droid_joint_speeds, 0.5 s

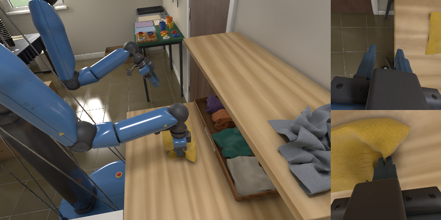R joints -11 10 82 0 -93 17, 492 -134 26, 0 -1 -100, -9 -100 1, 3. L joints 16 -12 123 12 -85 -24, 444 271 140, 46 -9 -88, -18 -98 0, 38. Torso joints 737. Base. Camera 417 -598 668, 5 76 -65, 99 -14 -8

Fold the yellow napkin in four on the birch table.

[-0.26, 0.10, 0.14, -0.19, -0.30, 0.18, 0.98, 0.00, 0.00, 0.00, 0.00, 0.00, 0.00, 0.59, 0.000, 0.000, 0.000, 0.000]
